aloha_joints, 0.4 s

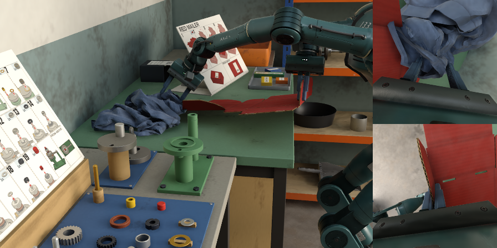R joints 87 -8 -80 99 -101 76 23, 299 214 119, 5 44 -90, 99 -10 0, 3. L joints 106 10 -134 52 109 -39 -52, 729 134 78, 58 -6 -81, 81 -3 58, 56. Torso joints 286. Base. Camera 309 1572 523, 23 -91 -34, -97 -24 -3
[1.857, 0.178, -2.344, 0.916, 1.902, -0.679, -0.902, 0.51, 1.518, -0.141, -1.393, 1.723, -1.770, 1.335, 0.394, 0.02, 0.286, 0.000, 0.000, 0.000]

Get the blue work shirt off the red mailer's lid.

[1.855, 0.158, -2.383, 0.895, 1.946, -0.655, -0.919, 0.31, 1.515, -0.138, -1.393, 1.727, -1.773, 1.330, 0.394, 0.00, 0.287, 0.000, 0.000, 0.000]
